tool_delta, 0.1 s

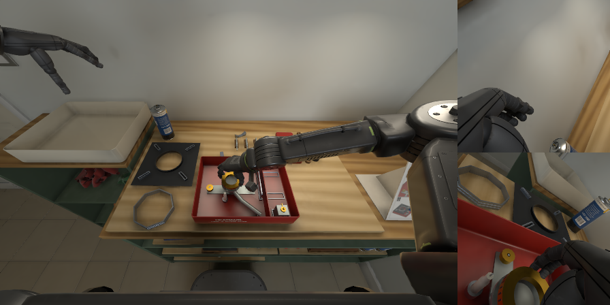R 10 451 281, 1 100 0, -86 1 51, 59, tips 12 5 104, 20 78 105, 5 76 105, -9 36 47, -18 35 43. L -360 154 390, 16 95 26, -50 31 -81, 81, tips 13 10 103, 18 -89 104, 3 -90 105, -11 -90 102, -24 -88 86. Base. Head 0 48. Camera 561, 0 74 67, 100 0 0

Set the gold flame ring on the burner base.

R501500507500500500485t501517499i499491501m500491499r500500500l500500500 L500500500 B500500500
